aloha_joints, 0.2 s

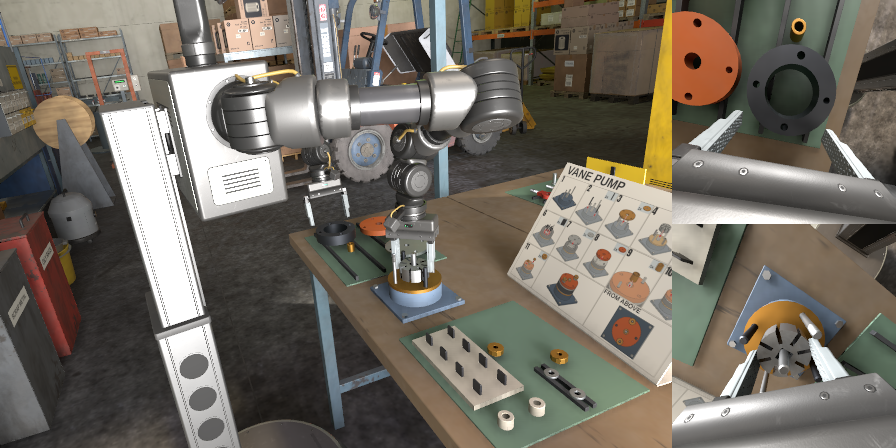R joints 91 30 -119 124 -66 -15 142, 396 -217 83, 0 0 -100, -63 78 0, 68. L joints 84 48 -115 120 -53 -11 60, 401 247 63, -2 -25 -97, -99 10 -1, 110. Torso joints 835. Base. Camera -148 -1005 575, 39 85 -37, 89 -45 -11
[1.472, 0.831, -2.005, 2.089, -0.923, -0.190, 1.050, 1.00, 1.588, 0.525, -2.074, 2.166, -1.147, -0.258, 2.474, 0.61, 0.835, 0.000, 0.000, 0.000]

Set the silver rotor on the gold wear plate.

[1.471, 0.832, -2.005, 2.089, -0.922, -0.190, 1.049, 1.00, 1.577, 0.525, -2.075, 2.160, -1.143, -0.268, 2.469, 0.52, 0.836, 0.000, 0.000, 0.000]
